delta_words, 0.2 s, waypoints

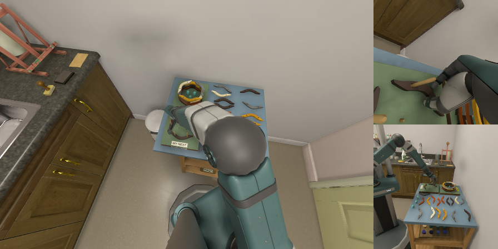R -70 699 402, 17 97 15, -66 0 76, 12, tips 15 28 125, 16 65 125, 7 44 70. Base. Head 62 63. Camera 740, 0 89 45, 100 0 0

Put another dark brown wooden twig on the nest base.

R tipaway 0 open 3t500498500i499503500m500500502 B500500500
